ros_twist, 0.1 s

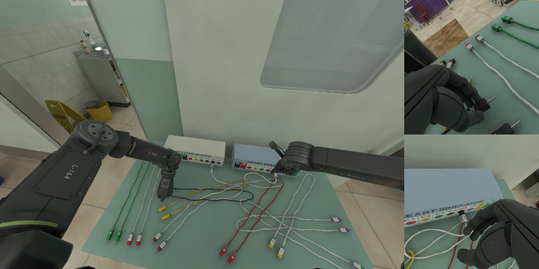R 433 -311 172, 1 30 -95, 48 -84 -26, 19, tips 12 23 104, 19 55 105, 5 55 105, -9 34 55, -18 33 50. L 386 188 30, 2 15 -99, 99 -12 0, 8, tips 12 -29 104, 20 -49 105, 6 -49 105, -8 -34 50, -18 -33 45. Base. Camera 135 -1 693, 70 0 -71, 1 -100 0

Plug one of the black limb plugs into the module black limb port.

right_twist: {linear: {x: 0.000, y: 0.000, z: 0.000}, angular: {x: 0.00, y: 0.00, z: 0.00}}
right_gripper: {position: 0.020}
right_thumb: {thumb_x: 0.000, thumb_y: 0.000, thumb_z: 0.000}
right_index: {index_x: 0.000, index_y: 0.000, index_z: 0.000}
right_middle: {middle_x: 0.000, middle_y: 0.000, middle_z: 0.000}
right_ring: {ring_x: 0.000, ring_y: 0.000, ring_z: 0.000}
right_little: {little_x: 0.000, little_y: 0.000, little_z: 0.000}
left_twist: {linear: {x: 0.016, y: -0.028, z: 0.091}, angular: {x: -0.01, y: -0.05, z: -0.33}}
left_gripper: {position: 0.000}
left_thumb: {thumb_x: 0.000, thumb_y: 0.000, thumb_z: 0.000}
left_index: {index_x: 0.000, index_y: 0.000, index_z: 0.000}
left_middle: {middle_x: 0.000, middle_y: 0.000, middle_z: 0.000}
left_ring: {ring_x: 0.000, ring_y: 0.000, ring_z: 0.000}
left_little: {little_x: 0.000, little_y: 0.000, little_z: 0.000}
cmd_vel: {linear: {x: 0.000, y: 0.000}, angular: {z: 0.00}}
